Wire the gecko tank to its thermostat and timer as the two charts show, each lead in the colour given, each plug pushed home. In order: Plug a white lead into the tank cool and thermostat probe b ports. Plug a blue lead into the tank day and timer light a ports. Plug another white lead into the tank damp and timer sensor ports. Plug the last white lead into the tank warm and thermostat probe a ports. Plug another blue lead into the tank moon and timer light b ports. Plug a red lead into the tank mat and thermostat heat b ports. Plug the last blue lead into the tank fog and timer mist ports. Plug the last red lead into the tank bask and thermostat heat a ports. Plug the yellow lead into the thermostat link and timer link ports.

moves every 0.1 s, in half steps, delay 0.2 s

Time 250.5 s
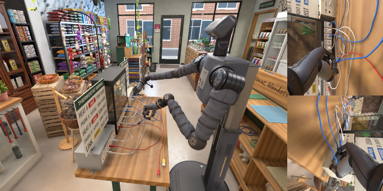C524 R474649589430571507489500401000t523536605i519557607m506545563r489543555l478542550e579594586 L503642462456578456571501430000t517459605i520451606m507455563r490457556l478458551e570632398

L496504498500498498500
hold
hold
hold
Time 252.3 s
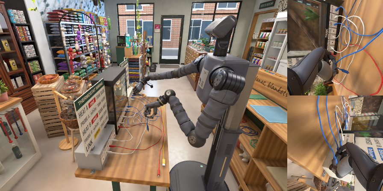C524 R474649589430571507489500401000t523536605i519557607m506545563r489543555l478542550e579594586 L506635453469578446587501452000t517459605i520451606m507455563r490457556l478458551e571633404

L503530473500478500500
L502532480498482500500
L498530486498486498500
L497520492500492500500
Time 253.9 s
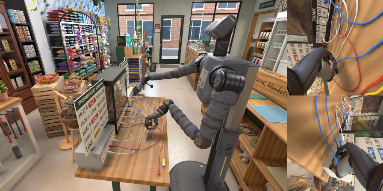C524 R474649589430571507489500401000t523536605i519557607m506545563r489543555l478542550e579594586 L510656448484578439597500475000t516459605i520451607m507455563r490457556l478458551e580636404

L495518507
L496512504
L496506502
hold
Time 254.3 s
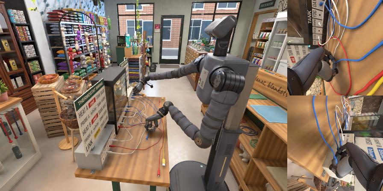C524 R474649589430571508489500401000t523536605i519557607m506545563r489543555l478542550e579594586 L510660450484578440597501475000t516459605i520451607m507455563r490457556l478458551e581636405

hold
Lt504483489i504516488m500500501r500500501
Lt502493496i501505495m500502503r500502503l501501503
Lt502506501i499491500m500500506r500502506
Lt501511502i498486501m500500506l501502507
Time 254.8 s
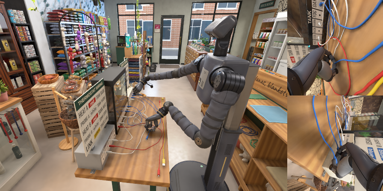C524 R474649589430571508489500401000t523536605i519557607m506545563r489543555l478542550e579594586 L510660450484579440597501475000t516459605i520451607m507455563r490457556l478458551e581636405

L496508502t501513504i496485502m500500506
Lt501509502i497488502m500500506r500500502
Li498492501m500500502r500500502l500500502
Lt501504501i498495501m500500502r500500502
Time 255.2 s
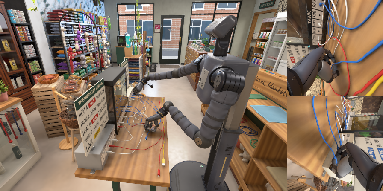C524 R474649589430571507489500401000t523536605i519557607m506545563r489543555l478542550e579594586 L510660451483579440597501475003t517466606i518440607m507456570r490459562l479461557e581636405

Lt501499500i500502500r500500503
Lt501493498i501509498m500500499r499500500l500500499
Lt502486494i503515494m500500497r500500497l501500497
Lt502483492i503517492r500500497
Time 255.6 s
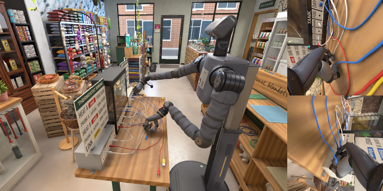C524 R474649589430571507489500401000t523536605i519557607m506545563r489543555l478542550e579594586 L510660451483579440597501475010t517470606i517433607m507456573r490459564l479461559e581636405

L496498498t501490496i501509496m500500497r500500497
L494486497t500498500i500502500m500500497r500500497l501500498
L490478485t500502502i500499502m500500497l500500498
L486476467t499506503i499496503m500500497r500500497l500500498
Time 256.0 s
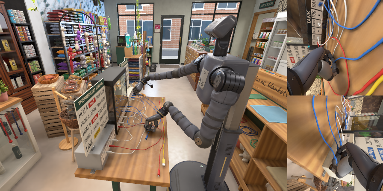C524 R474649589430571507489500401000t523536605i519557607m506545563r489543555l478542550e579594586 L510659450484579440597501474000t519459602i519445604m507456569r490459562l479461556e581636405

L483480456t499505503r500499498l500499498
L482488450i499498502m500500501r500499501l500499500
L485496457t500506501i500496501m500501507r500501504l500501503
L489502471t500505501i500496500
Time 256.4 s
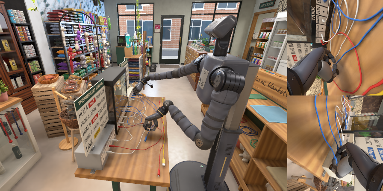C524 R474649589430571507489500401000t523536605i519557607m506545563r489543555l478542550e579594586 L508655444484579440597501475000t518463605i518441607m507456566r490459559l479460554e580636400

L490504485m500500503r500502504l501502503
Lm499499503r500500502l500500502
L494502499r500500502
Ll500500501
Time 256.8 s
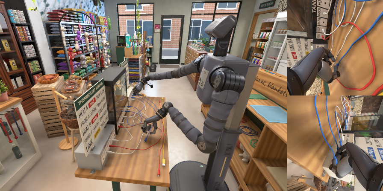C524 R474649589430571508489500401000t523536605i519557607m506545563r489543555l478542550e579594586 L507654437484579440597501475006t518468606i518437607m507457573r490461563l479461557e581635395

Lr500500502l500500501
Lr500499501
Lr500499501
R486498504t498510495i502489494
R496498500500500502500t500499500i500499500
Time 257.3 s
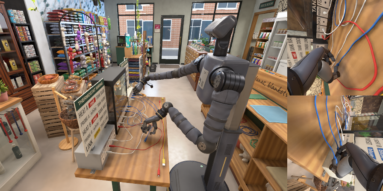C524 R474649589430571507489500401000t523536605i519557607m506545563r489543555l478542550e579594586 L506654437484579440597501475007t518469607i518437607m506456574r490460566l478461559e581635395

R500498498500500500500t500498500i500501500
R500498498t500497501i499503500
R504492498t500496501i499504500
R512482497t498495501i499506500m500499503r500499502l500499501
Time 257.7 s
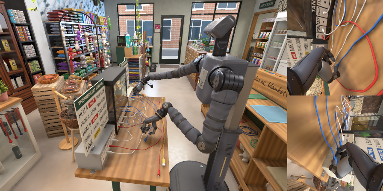C524 R474649589430571508490500401003t524534605i519559607m506545563r489543555l478542550e580594587 L506654437484578440597500475007t518469607i518437607m506456574r490460566l478461559e581635395

R528470497500500496500t496495500m500499507r501496504l501498505
R548460497499500490500t495498500m500498507r500499505l500499504
R558462494497510488500m500499507r500499503l501498504
R555472488497524490500m500500505r500500506l501499504e571448538
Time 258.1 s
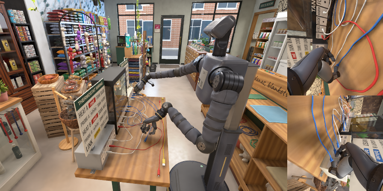C524 R479644588432573508489500401010t521529606i518564607m506544567r490541558l478540553e584592589 L506654437484579440597500475007t518469607i518437607m506456574r490460566l478461559e581635395

R548484482497532492500l501499504
R540490481497536494500m500501502l500500504
R532492482500536498500t499500501r500500502l500500502
R528494485500536498500m500500501 L500500500
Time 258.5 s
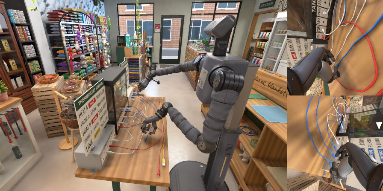C524 R492639585441578521467500406010t518529606i518565607m506543573r490540565l479539559e602578599 L506654437484578440597500475007t518469607i518437607m506456574r490460566l478461559e581635395

R526496485498534498500
R523494485498530500500
R521496488498528500500
R521498488498528500500
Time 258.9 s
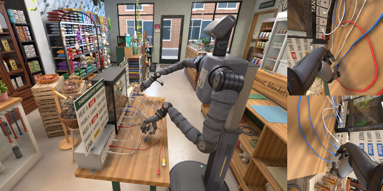C524 R497638583447578534446500416010t517529607i518565607m506543574r490540566l478539560e606571601 L506654437484578440597500475007t518469607i518437607m506456574r490460566l478461559e581635395

R523496487500530500500
R523496487500534498500e516514498
R523496487500536500500
R524498485500538500500
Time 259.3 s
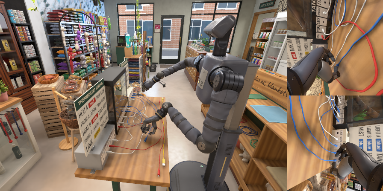C524 R503637580458579545427500432010t517529607i518565607m506543574r490540566l478539560e610570601 L506654437484578440597500475007t518469607i518437607m506456574r490460566l478461559e581635395

R523496485500538500500
R523498487500538502500
R525502487500538500500
R524506485500538500500
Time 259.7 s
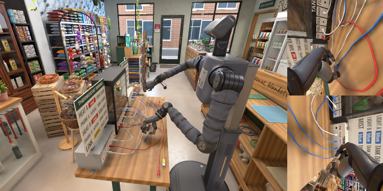C524 R508636578470579554412500452010t517529607i518565607m506543574r490540566l478539560e611573600 L506654437484579440597500475007t518469607i518437607m506456574r490460566l478461559e581635395

R525510487500538500500
R523516489500536498500
R519524492502530498500
R515528494502522500500
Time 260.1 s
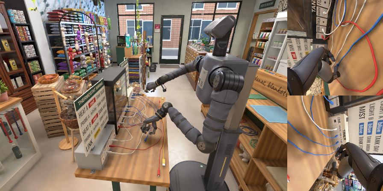C524 R515638575486579560402499479010t517529607i518565607m506543574r490540566l478539560e610583598 L506654437484579440597500475007t518469607i518437607m506456574r490460566l478461559e581635395

R510526499500512500500
R504520504500506500500
R502512502
R500506500
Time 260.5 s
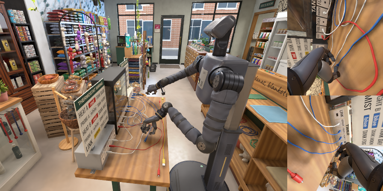C524 R518643575495579562400499493010t517529607i518565607m506543574r490540566l478539560e608591594 L506654437484579440597500475007t518469607i518437607m506456574r490460566l478461559e581635395

hold
hold
L495500491500504500500
L488502481498508500500
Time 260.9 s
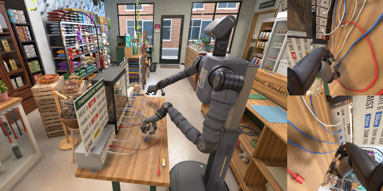C524 R518645575496579562400499494010t517529607i518565607m506543574r490540566l478539560e608592594 L506654437484579440597500475007t518469607i518437607m506456574r490460566l478461559e581635395

L483508470498510498500e493490458
L480514468500512498500
L487518477
L497520492
